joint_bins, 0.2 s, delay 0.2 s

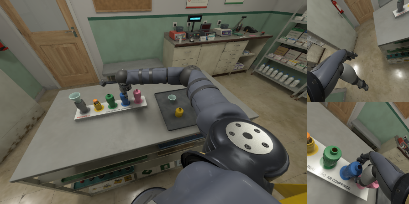R joints 82 44 -89 89 48 -73 76, 651 -265 103, 0 0 -100, 92 -40 0, 36, tips 7 23 123, 24 76 125, 6 72 125, -10 40 61, -21 40 55. L joints -28 68 72 118 84 -98 7, 349 504 296, 0 0 -100, -100 0 0, 96, tips 15 12 123, 21 -106 124, 4 -106 125, -13 -107 122, -28 -104 102. Torso joints 725. Base. Head -41 45. Camera 112 -55 579, 54 -46 -70, -65 -76 0

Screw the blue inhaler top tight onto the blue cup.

127 118 131 117 128 109 150 42 129 128 128 128 128 128 128 128 128 128 129 126 128 129 127 128 128 128 128 128 128 128 255 128 128 128 128 128 128 128 128 128 128 128 128 128 128 128 128 128 128 128 128 128
